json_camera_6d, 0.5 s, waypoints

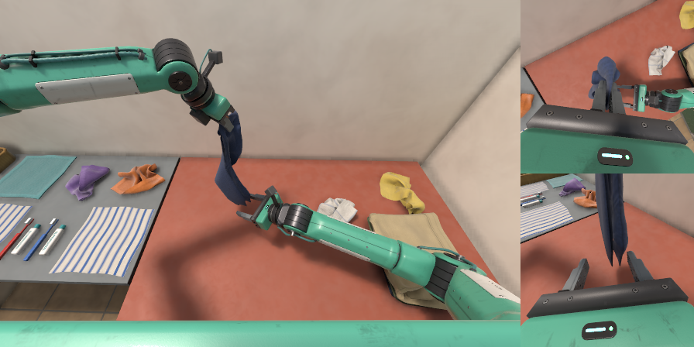R -48 111 731, -75 -9 65, 51 -71 49, 68. L -91 -131 571, 30 31 90, 78 47 -42, 7. Base. Head 0 48. Camera 1571, 0 -67 -75
{"right": {"position": [-0.048, 0.111, 0.731], "rotation": [-0.414, -0.703, -0.579, 0.512, -0.705, 0.490], "gripper": 0.068}, "left": {"position": [-0.091, -0.131, 0.571], "rotation": [0.552, -0.828, 0.100, 0.778, 0.468, -0.420], "gripper": 0.007}, "base": [0.000, 0.000, 0.000], "head": [-0.001, 0.839]}

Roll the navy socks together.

{"right": {"position": [-0.049, 0.111, 0.731], "rotation": [-0.414, -0.703, -0.579, 0.512, -0.705, 0.491], "gripper": 0.068}, "left": {"position": [-0.061, -0.112, 0.558], "rotation": [0.553, -0.827, 0.099, 0.776, 0.468, -0.423], "gripper": 0.005}, "base": [0.000, 0.000, 0.001], "head": [-0.003, 0.839]}
